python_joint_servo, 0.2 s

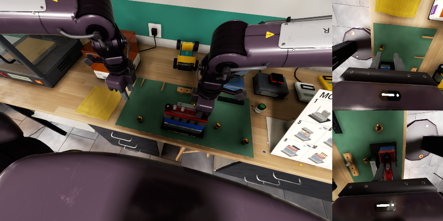R joints 117 20 -112 114 -69 19 92, 401 -43 919, 0 0 -100, -100 0 0, 21. L joints 132 55 -126 124 -77 19 64, 401 240 946, 0 0 -100, 100 0 0, 35. Torso joints 664. Base. Camera 121 18 1359, 50 12 -86, 24 -97 0
right.servo_j([2.049, 0.354, -1.952, 1.984, -1.204, 0.324, 1.606])
right.gripper.move(0.021)
left.servo_j([2.302, 0.955, -2.194, 2.165, -1.348, 0.323, 1.116])
left.gripper.move(0.035)
torso.move(0.664)
base.move(0.000, 0.000, 0.000)

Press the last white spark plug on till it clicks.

right.servo_j([2.065, 0.359, -1.937, 1.989, -1.217, 0.342, 1.608])
left.servo_j([2.302, 0.957, -2.194, 2.167, -1.348, 0.322, 1.117])
